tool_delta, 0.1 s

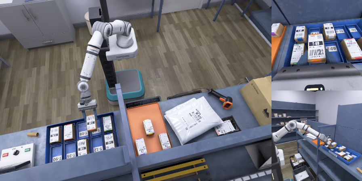R -306 1006 333, 15 67 -73, -98 0 -20, 57. Base. Camera 1112, -1 88 48, 100 1 0

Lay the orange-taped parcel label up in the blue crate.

R504502504500501500496 B500500500
